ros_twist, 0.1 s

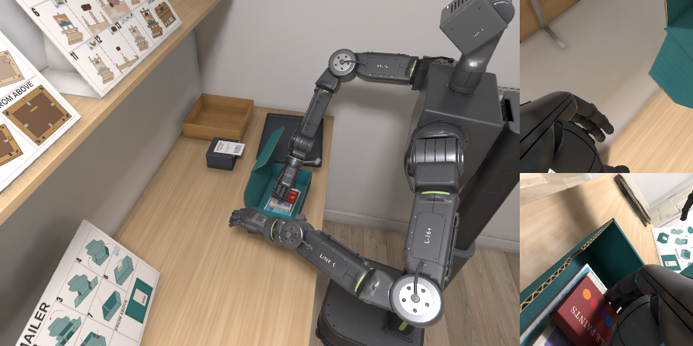R 464 70 847, 20 5 -98, -7 100 4, 50, tips 11 6 105, 18 71 108, 3 67 106, -10 67 102, -23 69 92. L 492 353 981, 52 -9 -85, -84 14 -53, 36, tips 13 -15 104, 18 -64 106, 4 -63 105, -11 -64 102, -23 -66 92. Base. Camera 212 898 1763, 28 -67 -69, -92 -40 1

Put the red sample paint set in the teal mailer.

right_twist: {linear: {x: 0.000, y: -0.001, z: -0.006}, angular: {x: 0.00, y: 0.00, z: 0.00}}
right_gripper: {position: 0.036}
right_thumb: {thumb_x: 0.000, thumb_y: 0.000, thumb_z: 0.000}
right_index: {index_x: 0.000, index_y: 0.000, index_z: 0.000}
right_middle: {middle_x: 0.000, middle_y: 0.000, middle_z: 0.000}
right_ring: {ring_x: 0.000, ring_y: 0.000, ring_z: 0.000}
right_little: {little_x: 0.000, little_y: 0.000, little_z: 0.000}
left_twist: {linear: {x: 0.000, y: 0.000, z: 0.000}, angular: {x: 0.00, y: 0.00, z: 0.00}}
left_gripper: {position: 0.036}
left_thumb: {thumb_x: 0.000, thumb_y: 0.000, thumb_z: 0.000}
left_index: {index_x: 0.000, index_y: 0.000, index_z: 0.000}
left_middle: {middle_x: 0.000, middle_y: 0.000, middle_z: 0.000}
left_ring: {ring_x: 0.000, ring_y: 0.000, ring_z: 0.000}
left_little: {little_x: 0.000, little_y: 0.000, little_z: 0.000}
cmd_vel: {linear: {x: 0.000, y: 0.000}, angular: {z: 0.00}}
